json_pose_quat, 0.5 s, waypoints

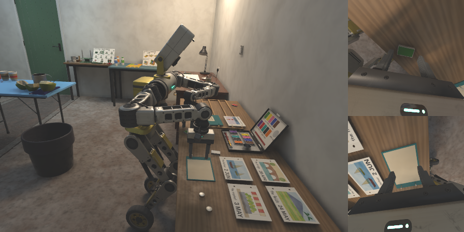R 343 -426 97, 0 0 -100, -98 -19 0, 60. L 229 -48 43, 1 0 -100, 77 -64 1, 65. Base. Camera 402 -1204 596, -21 90 -38, 97 24 4
{"right": {"position": [0.343, -0.426, 0.097], "rotation": [0.000, -0.772, 0.636, -0.001], "gripper": 0.060}, "left": {"position": [0.229, -0.048, 0.043], "rotation": [0.002, 0.906, 0.422, 0.002], "gripper": 0.065}, "base": [0.000, 0.000, 0.000]}

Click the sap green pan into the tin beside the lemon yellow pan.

{"right": {"rotation": [0.000, -0.772, 0.635, -0.002]}, "left": {"position": [0.229, -0.046, 0.018]}}
